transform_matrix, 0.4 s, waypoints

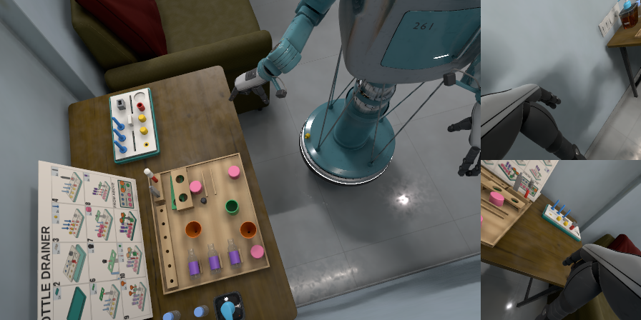R 148 -479 844, 0 0 -100, -14 -99 0, 71, tips 15 -12 123, 15 105 124, 6 43 76. L 408 37 975, 0 0 -100, -100 0 0, 96, tips 15 12 123, 21 -106 124, 4 -106 125. Base. Camera 731 -445 1717, -39 -6 -92, 1 100 -7
right matrix: 0.990 -0.139 -0.002 0.148 -0.139 -0.990 -0.001 -0.479 -0.002 0.001 -1.000 0.844; gripper: 0.071; thumb: 0.015 -0.012 0.123; index: 0.015 0.105 0.124; middle: 0.006 0.043 0.076
left matrix: 0.000 -1.000 0.000 0.408 -1.000 0.000 0.000 0.037 0.000 0.000 -1.000 0.975; gripper: 0.096; thumb: 0.015 0.012 0.123; index: 0.021 -0.106 0.124; middle: 0.004 -0.106 0.125
base: 0.000 0.000 0.000

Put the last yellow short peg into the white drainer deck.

right matrix: 0.979 -0.199 -0.055 0.133 -0.198 -0.980 0.019 -0.434 -0.058 -0.008 -0.998 0.816; gripper: 0.045; thumb: 0.015 0.008 0.124; index: 0.015 0.088 0.125; middle: 0.006 0.043 0.075
